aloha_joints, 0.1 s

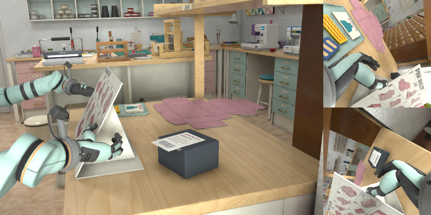R joints -3 47 4 122 89 -31 96, 472 -260 912, 41 90 13, 80 -28 -54, 40, tips 13 13 105, 18 66 105, 3 66 105. L joints 18 43 -1 101 113 -52 80, 541 224 912, 15 -98 13, -84 -5 54, 40, tips 12 -13 104, 18 -66 105, 4 -65 105. Torso joints 191. Base. Camera 338 -920 1142, 37 89 -26, 92 -39 -3
[0.322, 0.750, -0.021, 1.765, 1.974, -0.910, 1.404, 0.50, 0.012, -0.013, 0.104, 0.018, -0.066, 0.105, 0.004, -0.065, 0.105, -0.058, 0.828, 0.070, 2.127, 1.548, -0.546, 1.684, 0.50, 0.013, 0.013, 0.105, 0.018, 0.066, 0.105, 0.003, 0.066, 0.105, 0.191, 0.000, 0.000, 0.000]

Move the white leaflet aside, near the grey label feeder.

[0.324, 0.739, -0.049, 1.794, 1.920, -0.876, 1.434, 0.50, 0.012, -0.013, 0.104, 0.018, -0.066, 0.105, 0.004, -0.065, 0.105, -0.030, 0.798, 0.037, 2.145, 1.438, -0.557, 1.772, 0.50, 0.013, 0.013, 0.105, 0.018, 0.066, 0.106, 0.003, 0.065, 0.105, 0.191, 0.000, 0.000, 0.000]
